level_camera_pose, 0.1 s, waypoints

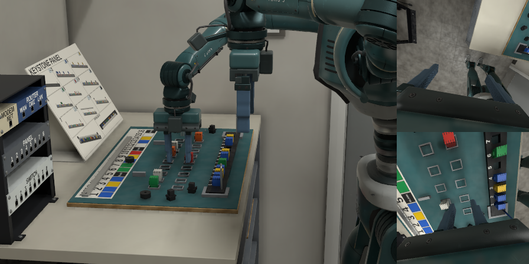R -58 530 1509, 1 100 0, 99 -1 -14, 35. L 77 306 1084, 0 100 0, 14 0 99, 110. Base. Camera 1487, -1 30 96, 100 2 0
R486633627501600500599499486035 L519577521500600500514500599110 B500500500

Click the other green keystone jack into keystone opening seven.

R471636617499600500599501487035
